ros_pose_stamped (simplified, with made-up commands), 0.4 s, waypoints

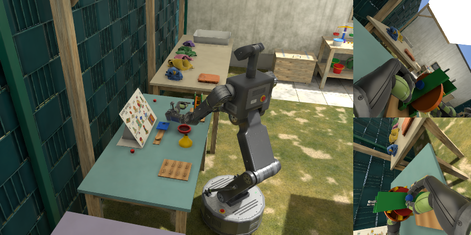R 452 -1 113, 68 73 0, 63 -59 -50, 14, tips 16 32 124, 24 62 125, 6 60 125, -10 43 58, -22 41 53. L 538 99 111, -29 -96 4, -96 29 -6, 0, tips 21 -44 80, 17 -48 125, 6 -44 75, -10 -40 67, -22 -38 60. Base. Camera -1195 1392 1282, 71 -48 -52, -55 -84 2
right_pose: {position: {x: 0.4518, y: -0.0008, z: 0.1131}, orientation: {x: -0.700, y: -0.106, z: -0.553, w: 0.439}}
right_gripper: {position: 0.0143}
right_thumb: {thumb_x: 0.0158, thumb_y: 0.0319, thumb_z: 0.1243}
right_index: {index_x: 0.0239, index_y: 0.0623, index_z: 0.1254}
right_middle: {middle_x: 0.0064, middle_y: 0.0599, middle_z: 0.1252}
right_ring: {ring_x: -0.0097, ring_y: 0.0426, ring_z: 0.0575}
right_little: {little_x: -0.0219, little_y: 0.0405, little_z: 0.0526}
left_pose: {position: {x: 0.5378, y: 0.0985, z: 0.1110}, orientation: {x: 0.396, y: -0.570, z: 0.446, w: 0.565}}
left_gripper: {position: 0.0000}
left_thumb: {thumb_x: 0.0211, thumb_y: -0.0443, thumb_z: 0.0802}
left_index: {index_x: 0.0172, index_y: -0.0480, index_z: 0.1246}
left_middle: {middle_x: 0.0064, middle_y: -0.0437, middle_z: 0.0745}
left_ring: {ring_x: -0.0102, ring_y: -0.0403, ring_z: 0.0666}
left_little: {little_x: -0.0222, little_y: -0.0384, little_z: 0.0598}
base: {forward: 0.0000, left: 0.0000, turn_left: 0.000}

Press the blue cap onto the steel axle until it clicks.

right_pose: {position: {x: 0.4546, y: 0.0031, z: 0.1132}, orientation: {x: -0.700, y: -0.106, z: -0.553, w: 0.439}}
right_gripper: {position: 0.0003}
right_thumb: {thumb_x: 0.0148, thumb_y: 0.0399, thumb_z: 0.1223}
right_index: {index_x: 0.0234, index_y: 0.0586, index_z: 0.1244}
right_middle: {middle_x: 0.0062, middle_y: 0.0567, middle_z: 0.1244}
right_ring: {ring_x: -0.0097, ring_y: 0.0427, ring_z: 0.0573}
right_little: {little_x: -0.0209, little_y: 0.0415, little_z: 0.0516}
left_pose: {position: {x: 0.5379, y: 0.0986, z: 0.1109}, orientation: {x: 0.396, y: -0.570, z: 0.446, w: 0.565}}
left_thumb: {thumb_x: 0.0212, thumb_y: -0.0441, thumb_z: 0.0805}
left_index: {index_x: 0.0170, index_y: -0.0478, index_z: 0.1248}
left_middle: {middle_x: 0.0062, middle_y: -0.0435, middle_z: 0.0752}
left_ring: {ring_x: -0.0103, ring_y: -0.0403, ring_z: 0.0667}
left_little: {little_x: -0.0225, little_y: -0.0383, little_z: 0.0605}
base: {forward: 0.0001, left: 0.0000, turn_left: 0.000}
